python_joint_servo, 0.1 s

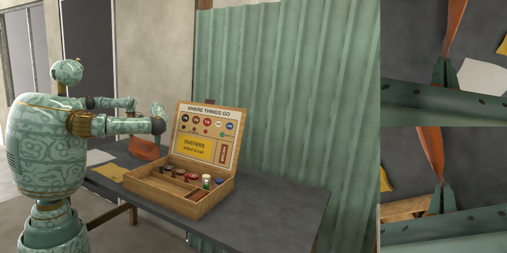R joints 97 36 -82 89 125 -118 -2, 558 -191 135, 1 0 -100, 100 8 1, 4. L joints 102 16 -88 83 127 -113 19, 539 47 145, 1 0 -100, -100 -9 -1, 3. Torso joints 256. Base. Camera -424 -1270 599, 74 63 -23, 65 -76 4
right.servo_j([1.688, 0.625, -1.423, 1.554, 2.184, -2.053, -0.042])
right.gripper.move(0.004)
left.servo_j([1.781, 0.285, -1.528, 1.456, 2.217, -1.971, 0.334])
left.gripper.move(0.003)
torso.move(0.256)
base.move(0.000, 0.000, 0.000)

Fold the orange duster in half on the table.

right.servo_j([1.687, 0.626, -1.424, 1.552, 2.184, -2.053, -0.044])
right.gripper.move(0.000)
left.servo_j([1.779, 0.284, -1.528, 1.457, 2.215, -1.969, 0.336])
left.gripper.move(0.000)
